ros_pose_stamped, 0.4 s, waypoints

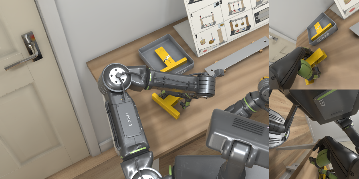R 294 -27 851, 26 40 -88, -78 62 6, 12, tips 15 28 124, 16 67 125, 6 43 74, -10 40 66, -21 39 59. L 428 112 820, -9 8 -99, -73 -68 1, 56, tips 15 -15 124, 22 -88 126, 4 -85 125, -13 -84 122, -27 -100 104. Base. Camera -382 176 2139, 55 6 -84, 2 -100 -6
right_pose: {position: {x: 0.2938, y: -0.0267, z: 0.8506}, orientation: {x: -0.414, y: 0.877, z: 0.131, w: 0.208}}
right_gripper: {position: 0.0122}
right_thumb: {thumb_x: 0.0154, thumb_y: 0.0276, thumb_z: 0.1240}
right_index: {index_x: 0.0155, index_y: 0.0666, index_z: 0.1252}
right_middle: {middle_x: 0.0063, middle_y: 0.0430, middle_z: 0.0736}
right_ring: {ring_x: -0.0100, ring_y: 0.0402, ring_z: 0.0661}
right_little: {little_x: -0.0213, little_y: 0.0388, little_z: 0.0593}
left_pose: {position: {x: 0.4280, y: 0.1118, z: 0.8198}, orientation: {x: -0.916, y: 0.397, z: 0.056, w: 0.021}}
left_gripper: {position: 0.0563}
left_thumb: {thumb_x: 0.0150, thumb_y: -0.0150, thumb_z: 0.1245}
left_index: {index_x: 0.0221, index_y: -0.0876, index_z: 0.1256}
left_middle: {middle_x: 0.0036, middle_y: -0.0850, middle_z: 0.1250}
left_ring: {ring_x: -0.0126, ring_y: -0.0840, ring_z: 0.1215}
left_little: {little_x: -0.0275, little_y: -0.1005, little_z: 0.1043}
base: {forward: 0.0000, left: 0.0000, turn_left: 0.000}

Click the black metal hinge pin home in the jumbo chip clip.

right_pose: {position: {x: 0.2938, y: -0.0268, z: 0.8506}, orientation: {x: -0.414, y: 0.877, z: 0.130, w: 0.207}}
right_gripper: {position: 0.0123}
right_thumb: {thumb_x: 0.0158, thumb_y: 0.0275, thumb_z: 0.1240}
right_index: {index_x: 0.0154, index_y: 0.0662, index_z: 0.1252}
right_middle: {middle_x: 0.0062, middle_y: 0.0432, middle_z: 0.0739}
right_ring: {ring_x: -0.0100, ring_y: 0.0402, ring_z: 0.0663}
right_little: {little_x: -0.0210, little_y: 0.0388, little_z: 0.0593}
left_pose: {position: {x: 0.4327, y: 0.1170, z: 0.8211}, orientation: {x: -0.914, y: 0.401, z: 0.060, w: 0.022}}
left_gripper: {position: 0.0273}
left_thumb: {thumb_x: 0.0191, thumb_y: -0.0576, thumb_z: 0.1105}
left_index: {index_x: 0.0201, index_y: -0.0514, index_z: 0.1185}
left_middle: {middle_x: 0.0043, middle_y: -0.0628, middle_z: 0.1214}
left_ring: {ring_x: -0.0121, ring_y: -0.0756, ring_z: 0.1209}
left_little: {little_x: -0.0282, little_y: -0.1015, little_z: 0.1043}
base: {forward: 0.0000, left: -0.0002, turn_left: 0.000}
